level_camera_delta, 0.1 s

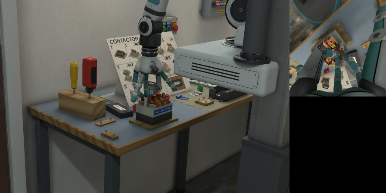R 30 440 1400, 0 100 -1, -73 1 68, 15, tips 0 -7 137, 113 -36 129, 11 16 147, -12 16 147, -112 -36 130. Base. Camera 548, 1 30 95, 100 -4 0

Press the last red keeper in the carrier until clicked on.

R498509502501500501515t500477514i500500500m500500500r500500500l498499498 B500500500
